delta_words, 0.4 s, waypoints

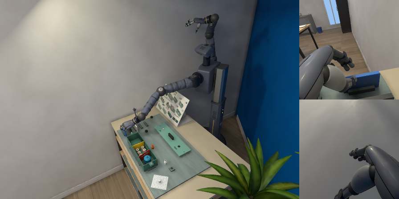R 363 393 1827, -58 73 36, -80 -60 -6, 96, tips 15 -12 123, 21 106 124, 4 106 125, -13 107 122, -28 104 102. L -355 1119 1301, -52 81 27, 76 29 58, 21, tips 15 -29 124, 24 -65 126, 6 -65 126, -10 -40 66, -21 -39 59. Base. Camera 1219, -5 53 84, 100 10 0

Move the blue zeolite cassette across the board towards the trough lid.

R near 1 L left 1 down 31 near 1 ccw 1 close 1t500500501i500500500m500500500r500500500l500500499 B500500500
